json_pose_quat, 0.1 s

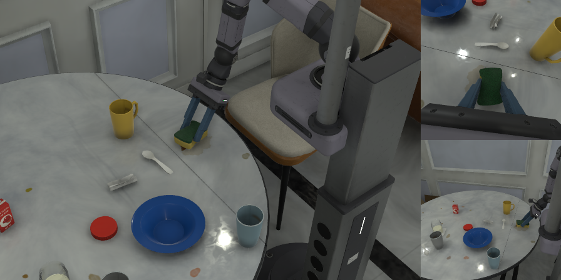R 356 275 23, -7 53 -84, 99 11 -1, 52. Camera -832 1119 1401, 57 -44 -70, -60 -80 1
{"arm": {"position": [0.356, 0.275, 0.023], "rotation": [0.211, -0.643, -0.713, -0.184], "gripper": 0.052}}

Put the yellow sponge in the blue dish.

{"arm": {"position": [0.356, 0.297, 0.022], "rotation": [0.209, -0.643, -0.714, -0.184], "gripper": 0.050}}
